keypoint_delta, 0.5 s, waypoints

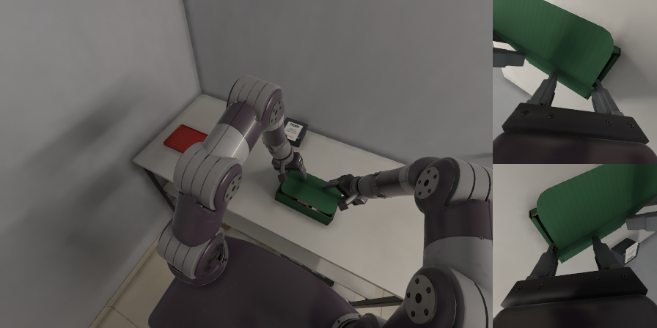R 320 703 372, -24 90 36, -72 -42 56, 65. L 187 702 447, 44 90 -3, -84 42 33, 65. Base. Head 29 54. Camera 848, 0 81 58, 100 0 0

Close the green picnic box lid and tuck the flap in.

R485527495524498493517519482 L503528486485498517478518505 B500499500 E500500
